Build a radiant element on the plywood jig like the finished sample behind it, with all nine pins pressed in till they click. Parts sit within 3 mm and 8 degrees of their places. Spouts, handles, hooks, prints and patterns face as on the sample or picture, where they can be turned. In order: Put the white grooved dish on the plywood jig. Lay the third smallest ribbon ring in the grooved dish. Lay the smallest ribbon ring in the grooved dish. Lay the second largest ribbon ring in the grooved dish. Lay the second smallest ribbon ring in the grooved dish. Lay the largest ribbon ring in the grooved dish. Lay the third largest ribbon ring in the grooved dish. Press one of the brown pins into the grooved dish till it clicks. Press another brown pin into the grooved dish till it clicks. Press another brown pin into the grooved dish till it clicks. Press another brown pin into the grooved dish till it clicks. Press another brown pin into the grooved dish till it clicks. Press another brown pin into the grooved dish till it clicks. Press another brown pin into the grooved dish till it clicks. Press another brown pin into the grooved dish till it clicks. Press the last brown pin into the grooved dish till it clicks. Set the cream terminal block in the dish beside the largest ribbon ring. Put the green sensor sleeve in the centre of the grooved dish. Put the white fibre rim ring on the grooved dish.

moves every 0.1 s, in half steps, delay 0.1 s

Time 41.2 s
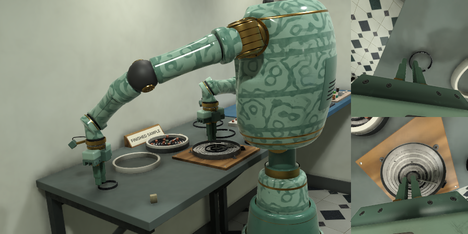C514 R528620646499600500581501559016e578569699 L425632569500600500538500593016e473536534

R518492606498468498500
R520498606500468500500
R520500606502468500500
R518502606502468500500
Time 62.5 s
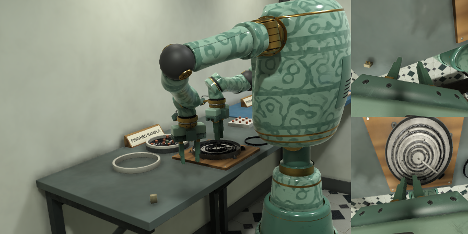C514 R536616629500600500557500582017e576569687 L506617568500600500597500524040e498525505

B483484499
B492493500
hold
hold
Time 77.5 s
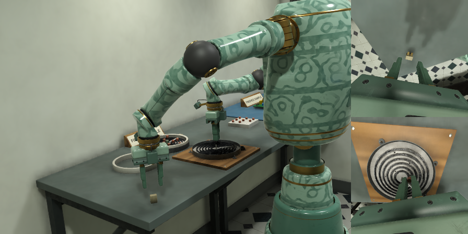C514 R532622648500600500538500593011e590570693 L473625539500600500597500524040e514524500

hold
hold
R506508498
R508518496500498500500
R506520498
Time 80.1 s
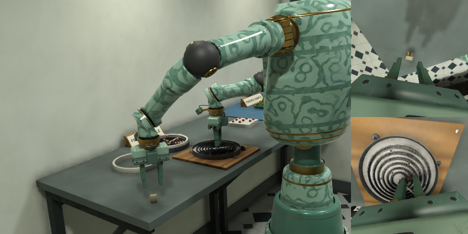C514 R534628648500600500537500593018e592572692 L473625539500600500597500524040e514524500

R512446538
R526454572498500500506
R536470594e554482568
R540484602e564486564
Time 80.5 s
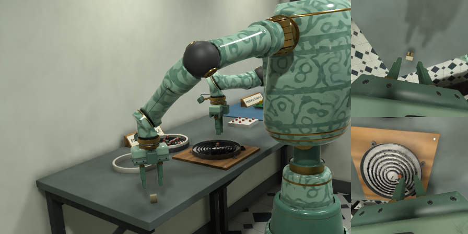C514 R537617658499600500537501593024e594568700 L473625539500600500597500524040e514524500

R542494604e568486558
R542498602e568482552
R542500604e570480546
R542500604
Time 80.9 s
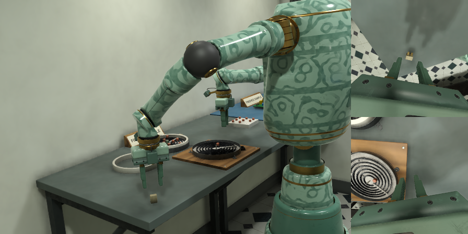C514 R546616680499600500537501593024e609564713 L473625539500600500597500524040e514524500

R540500604
R540500604
R540500604
R540498606
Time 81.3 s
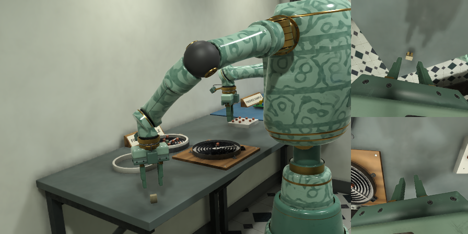C514 R555616702500600499537501593024e623559721 L473625539500600500597500524040e514524500

R542498604
R542500602
R540504602
R540508600
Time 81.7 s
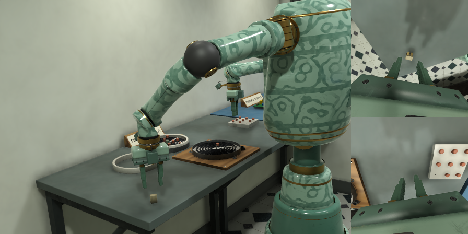C514 R564616725500600499537501593024e635552726 L473625539500600500597500524040e514524500

R536514590
R530522574
R522530550
R512534528
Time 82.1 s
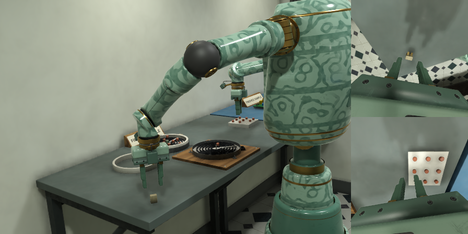C514 R571620743500600499537501593024e640550727 L473625539500600500597500524040e514524500

R504522512
R502508504
hold
hold
hold
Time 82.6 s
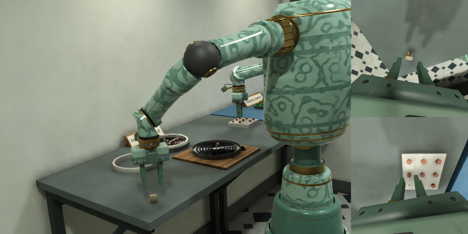C514 R571624745500600499537501593024e639551726 L473625539500600500597500524040e514524500

hold
R500498498
hold
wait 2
R498518500
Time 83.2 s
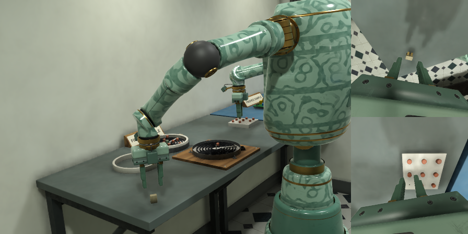C514 R571624745500600500537500593024e639551726 L473625539500600500597500524040e514524500

R498534500
R500536500
R502526500
R502514498
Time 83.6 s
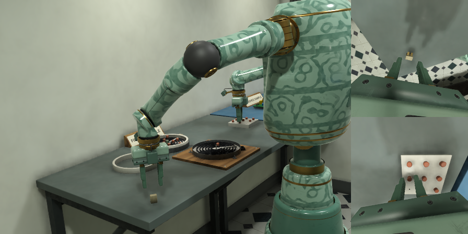C514 R571630745500600499537500593024e638554725 L473625539500600500597500524040e514524500

hold
R500500500502500500500
R500500500502500500476
hold
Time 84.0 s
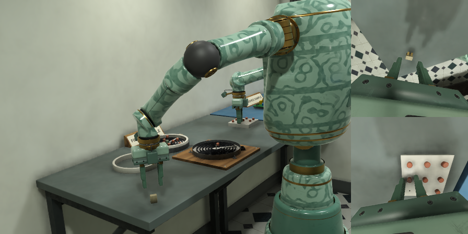C514 R571631745500600500537500593023e638555724 L473625539500600500597500524040e514524500

hold
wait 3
R500474500
R498450496
R486436472
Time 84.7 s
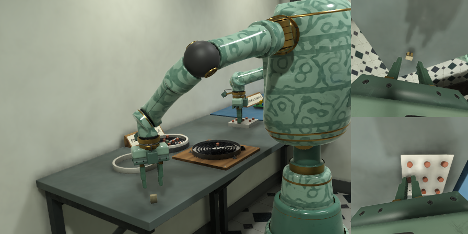C514 R571630745500600500537500593011e638554725 L473625539500600500597500524040e514524500

R472436442
R462454418
R458474406
R454488400498502500500e462526488
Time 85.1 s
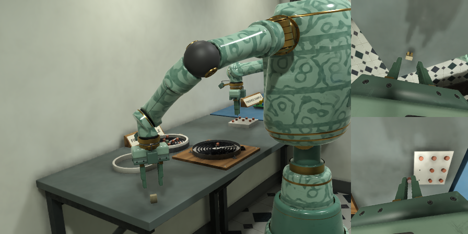C514 R566617734500600501537499593011e638551727 L473625539500600500597500524040e514524500

R454494398
R456498398
R456500400
R454500398
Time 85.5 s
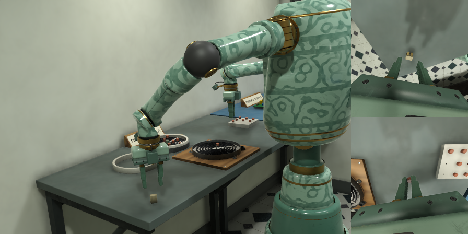C514 R557616713500600501538500593011e629556724 L473625539500600500597500524040e514524500

R454500398
R456500400
R456500402
R456500400e432522454
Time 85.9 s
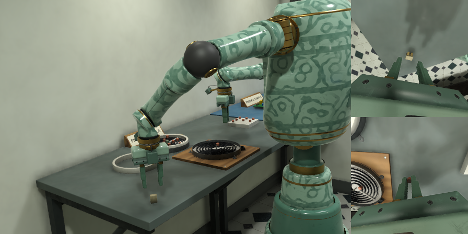C514 R547616691500600501538500593011e615561718 L473625539500600500597500524040e514524500

R456498400e430520448
R456498400e430516446
R456500400e430512440
R456502400e434510434
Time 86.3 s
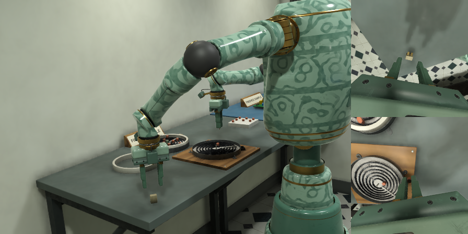C514 R537616670500600500538500593011e599565707 L473625539500600500597500524040e514524500

R458504400e438508430
R462508410e448508432
R466514424
R478524446
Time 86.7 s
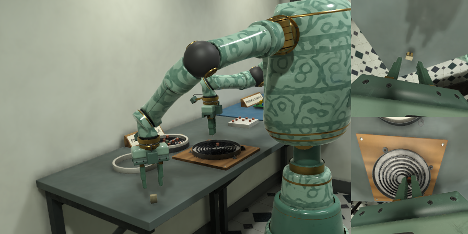C514 R528617649500600501538499593011e586567693 L473625539500600500597500524040e514524500

R488528466
R494518484
R498506496500498500500
hold
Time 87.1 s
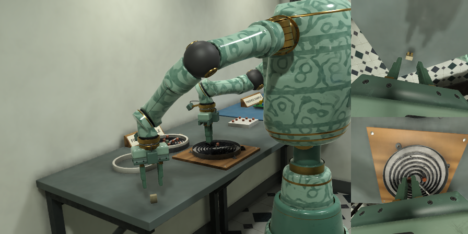C514 R524622641500600500538500593011e582568684 L473625539500600500597500524040e514524500

hold
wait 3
R502500502
hold
hold
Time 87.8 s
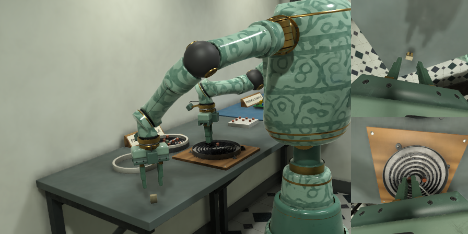C514 R524622641500600500537500593011e582568684 L473625539500600500597500524040e514524500

hold
R502510498
R502520498
R502522498
R502518500
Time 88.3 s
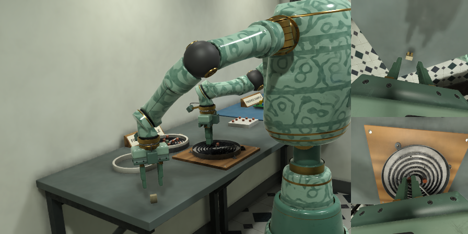C514 R524624641500600500537500593011e583569684 L473625539500600500597500524040e514524500

R502516500
R502516500
R502522500
R504526500
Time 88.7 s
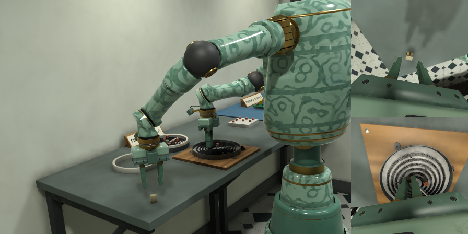C514 R524627641500600501537500593011e583570683 L473625539500600500597500524040e514524500

R504520500
R504518500
R504510500
R504502500
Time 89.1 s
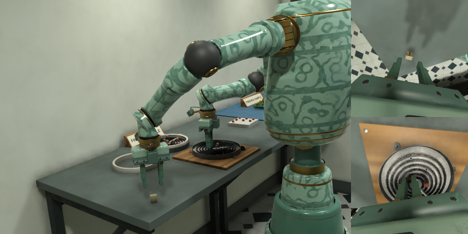C514 R524628641499600501537500593011e583571683 L473625539500600500597500524040e514524500

R504500500
hold
hold
R502500498
R502500498500502500510
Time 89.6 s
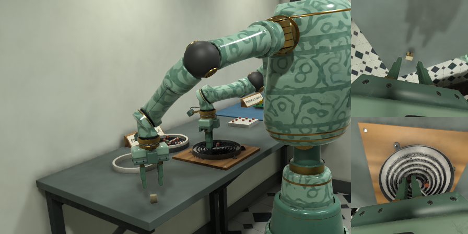C514 R524628641500600500537500593011e584571683 L473625539500600500597500524040e514524500

R502500498498502500507
hold
hold
hold
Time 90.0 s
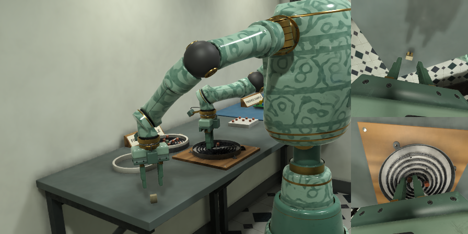C514 R524628641500600500538500593018e584571683 L473625539500600500597500524040e514524500

hold
R500474502
R502450508
R514444538
R526454572500500500506
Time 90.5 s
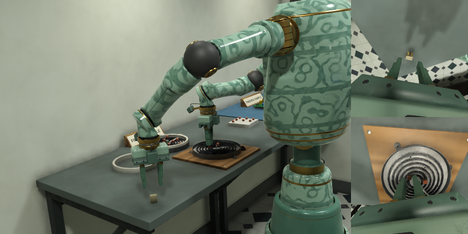C514 R524623641500600500538501593018e583569685 L473625539500600500597500524040e514524500

R532468596
R536484604500500498500
R538494606e560492564
R538498606
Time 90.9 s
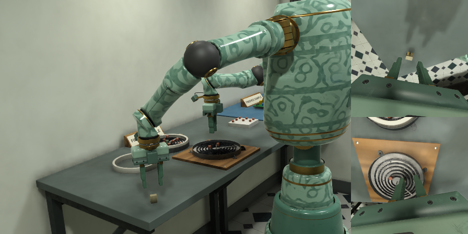C514 R531616659499600500538501593024e591566700 L473625539500600500597500524040e514524500

R538500606
R538500606
R538500604
R538500606
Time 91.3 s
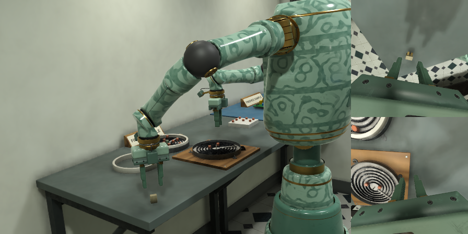C514 R539616682500600500538500593024e605563712 L473625539500600500597500524040e514524500

R538500606e560486532
R538498606
R538498604
R536500604
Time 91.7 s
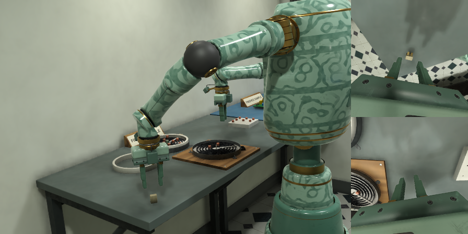C514 R547616705500600500538500593024e618560720 L473625539500600500597500524040e514524500

R536500604
R538500604
R538504604
R536508602
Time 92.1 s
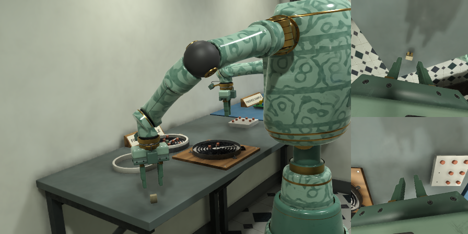C514 R555616727500600499538500593024e627555724 L473625539500600500597500524040e514524500

R534514592
R528522574
R518530550
R510536528
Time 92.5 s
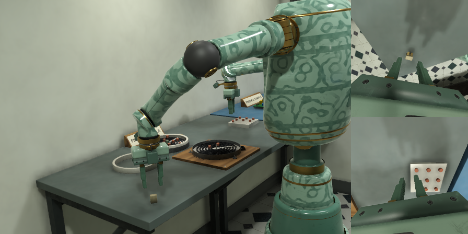C514 R562619747500600499538501593024e630553725 L473625539500600500597500524040e514524500

R506524510
R502508502
hold
hold
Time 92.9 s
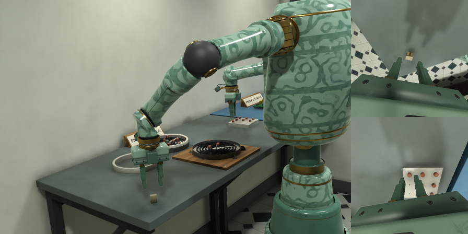C514 R563624751500600500538500593024e629555725 L473625539500600500597500524040e514524500

hold
hold
R500498498
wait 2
R500500500
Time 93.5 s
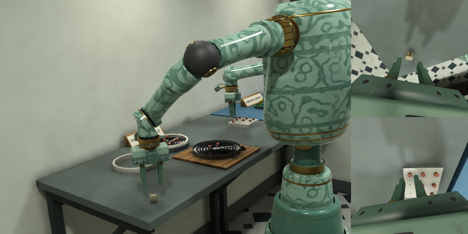C514 R563624751500600500538500593024e629555724 L473625539500600500597500524040e514524500

hold
R500502500
R500516500
R500532502
R502534502
R502526500
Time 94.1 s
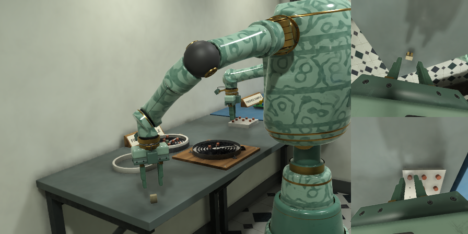C514 R563629751500600500538500593024e628556724 L473625539500600500597500524040e514524500

R500514500
hold
R502500500
R502500500500500500476
hold
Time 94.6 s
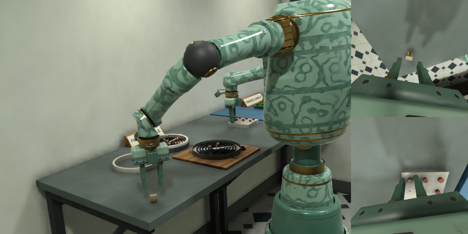C514 R563631751500600500538500593024e627558722 L473625539500600500597500524040e514524500

R500498500
hold
hold
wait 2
R500474500
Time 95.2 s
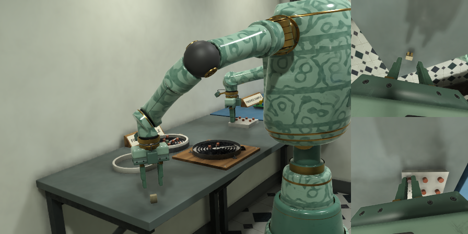C514 R563631751500600500538500593011e627558723 L473625539500600500597500524040e514524500

R498448494
R490434466
R482436432
R478454408
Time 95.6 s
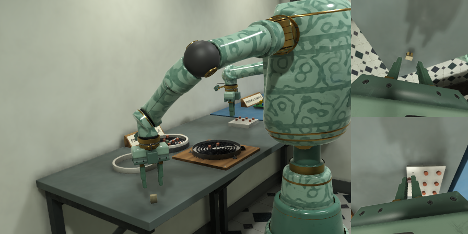C514 R562621746500600500538500593011e630554725 L473625539500600500597500524040e514524500

R476474396
R472490390
R472498386
R474500388
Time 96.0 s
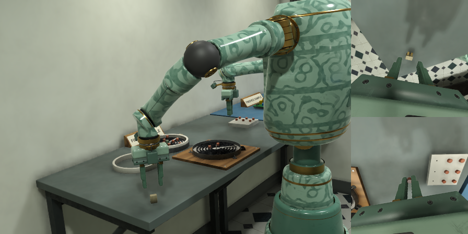C514 R556616724500600500538499593011e629554725 L473625539500600500597500524040e514524500

R472500388
R472498388
R474498388e454530472
R474500388
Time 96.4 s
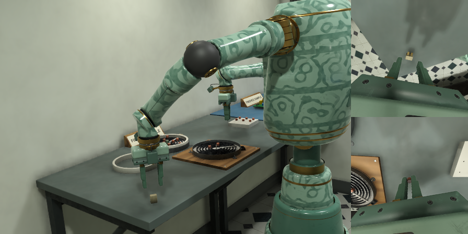C514 R550616700500600500538500593011e621559721 L473625539500600500597500524040e514524500

R474500390
R472500390
R474500390
R474500390
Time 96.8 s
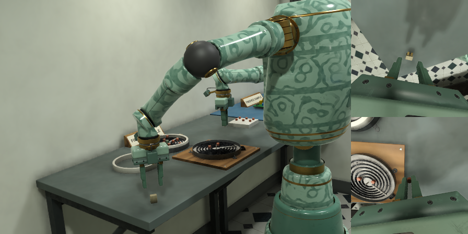C514 R545616676500600500538500593011e609564714 L473625539500600500597500524040e514524500

R474498388e438518442
R474502390e440518434
R476504392e444516430
R478510402
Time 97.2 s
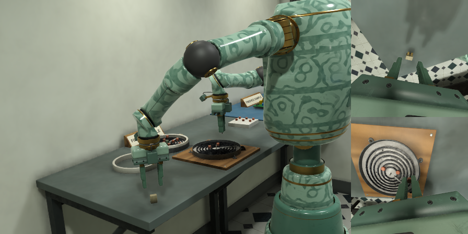C514 R539616653501600500538500593011e595568701 L473625539500600500597500524040e514524500

R480516414
R486524438
R494528462
R498520484500498502500
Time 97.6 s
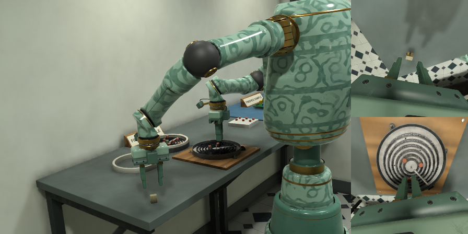C514 R535620636501600500538500593011e587570688 L473625539500600500597500524040e514524500

hold
hold
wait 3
R502500502
hold
